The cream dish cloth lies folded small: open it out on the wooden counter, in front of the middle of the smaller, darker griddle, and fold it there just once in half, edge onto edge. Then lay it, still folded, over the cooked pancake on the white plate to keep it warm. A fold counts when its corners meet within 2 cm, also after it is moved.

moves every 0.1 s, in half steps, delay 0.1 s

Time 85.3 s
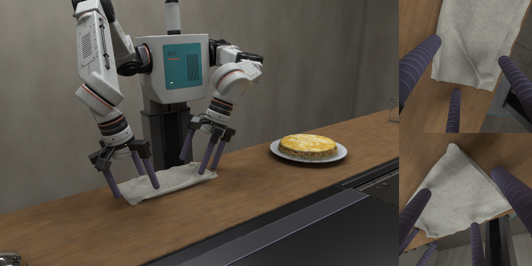C517 R458589423521597514418526448099e421473493 L495586443462591485415471544094e545527548

L500508504494500496500
L500508504494500496500
L502508504495500498500
L502506504496500500500
hold
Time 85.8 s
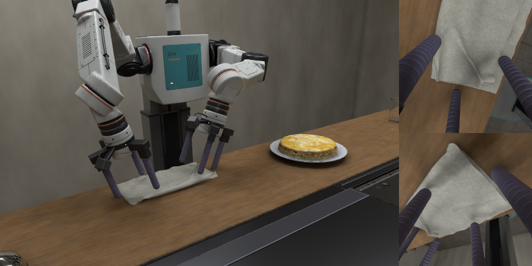C517 R458589423521597514418526448099e421473493 L495587444466592479414478546094e550527550

hold
hold
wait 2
R501498502500500500500 L501498502500500500500
hold
hold
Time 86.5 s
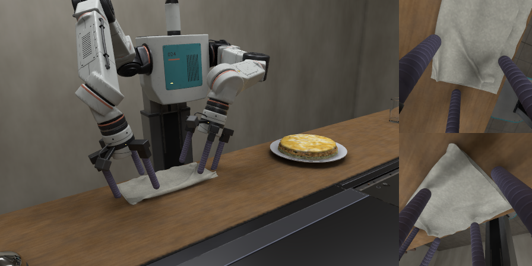C517 R458589422521597514418525448099e421473494 L495587444466592478414479546095e552527550

hold
R500502504500500500504 L500502504501500502505
R500504506502498499507 L500504504501500502511
R499502507 L499504507500502500500
R499502507502496499509 L499506507502504499505
R499504507 L497506508503506501500
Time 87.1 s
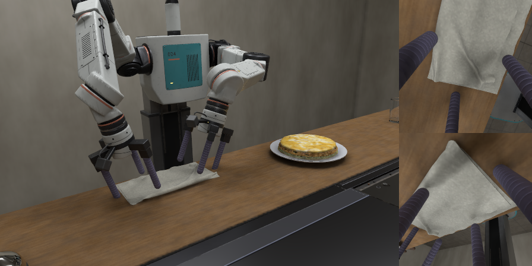C517 R458589423521597515419526448105e421473493 L494587444466592478414479547105e552527550

R498504505501496502500 L499506507501504502506
R497504508501496502500 L498504510501504502500
R499504507502496499500 L499506509503504501500
R499502507 L497504508503504501500
L497504508
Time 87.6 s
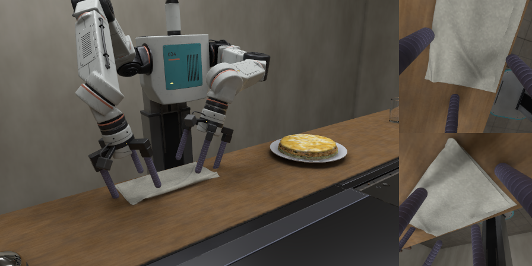C517 R457589424521597515420526445109e420472494 L494587445466592480416480551116e552527550

L497504508501502502500
hold
hold
hold
R500492504 L500496504
R500480504501502502490 L500488504503500501493
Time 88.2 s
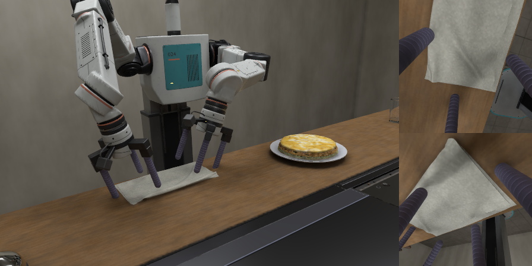C517 R457589424521597515421526445109e420472494 L493587446465592480417480552116e552527550

R501474502498506505500 L500482506502500499500
R503472501495510509473 L504478509503500497480
R503472501492516512500 L507478512504498494500
R502472499489518515465 L508482514505498491492
R499478498493516514500 L505486513507498491500
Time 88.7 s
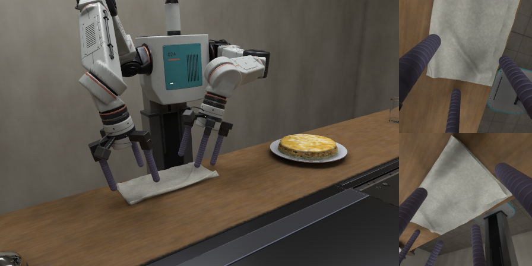C517 R457583423516598511415519451110e424466497 L494583447468593483416480551096e552523550

R501484497495510509500 L504488509505498491500
R500492500497504503500 L500494506
hold
L502496504
L502496504
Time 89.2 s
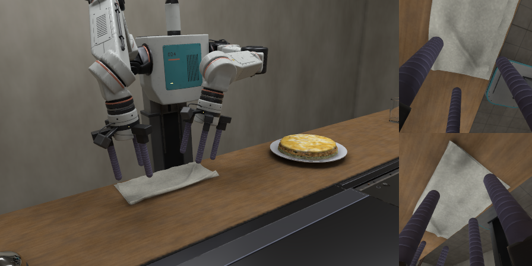C517 R457580423510599505410511457075e429463500 L495581449473595486414484549088e550520549

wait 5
L500498504
hold
hold
L492512497503498497500e464512491
L486528488504494494500e442516485
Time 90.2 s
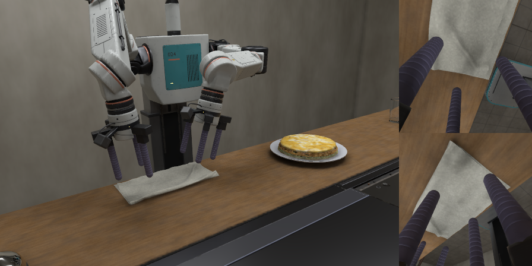C517 R457580423510599505410511457075e429463500 L495581448474595486414484549088e550520549

L488532492e458518492
L496526500
L502516506
L504510505
L507506506
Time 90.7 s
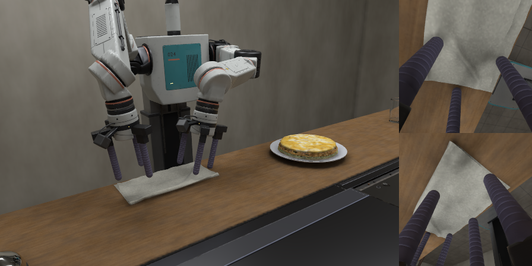C517 R457580423510599505410511457075e429463500 L493588447476596487413485547088e544524547

L511504511
L527504519
R503498503501502502497 L544504527
R515500505499504503500 L560504535e561512522
R528502506497504503494 L569504541e565516525
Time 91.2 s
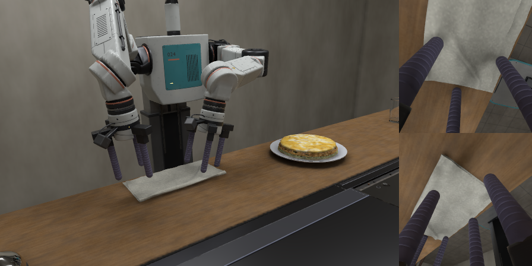C517 R458580423509599506410511458075e430463500 L499589450477596486413486547087e552523550

R535502505497504503500 L570504542e564510529
R534502503497506503496 L565504540e559504532
R534502503497506503500 L555504533e542508523
R535502505499506503497 L542504528
R535504505499506503500 L526502520
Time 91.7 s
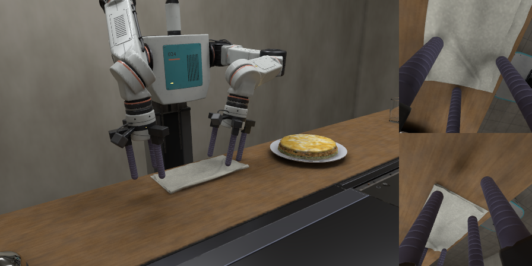C517 R467581423506600503407507463062e437464501 L516589459477596486413486547087e570524558

R534504503497506503497 L514500512
R534502503497506503500 L507490506
R535502505497506503496 L506480504504498498490
R535502507497506503500 L516480496508490492490
R533502506497506503500 L528488488514482486473
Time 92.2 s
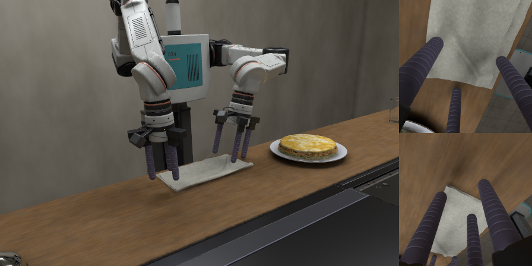C517 R477583423503600501405503468055e446466502 L519586460478597488412486545081e573523560

R529502503499506503500 L532494484516480480500
R525502503499504503500 L535494481516478480474e431488464
R515500505 L532494484515480483500
R506496504498500501497 L524496490511484485500
L514496496
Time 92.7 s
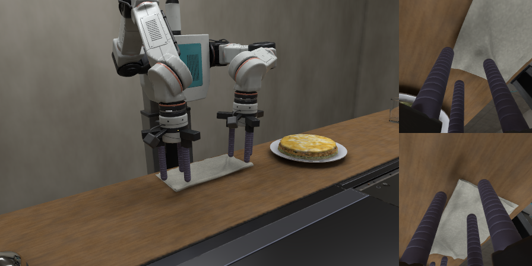C517 R483584424500600500404500472055e453468503 L528585455495600499403496526052e558517552

R499496503500500500500 L503496503501498497500
hold
hold
hold
L500498504
hold
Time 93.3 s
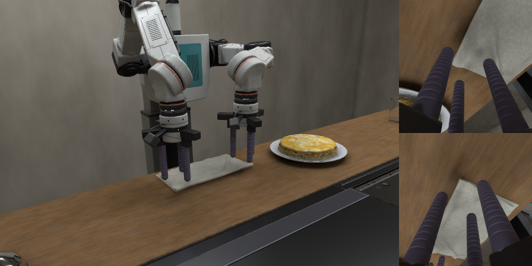C517 R483584424500600500404500472052e453468503 L529585454498600501403498524052e554516550

hold
R502510504500498500500 L498508501500498500500
R502522504 L497518497500496500500
R499526503500498500500 L497522499
R499522503 L501520502
R502516504 L502516504
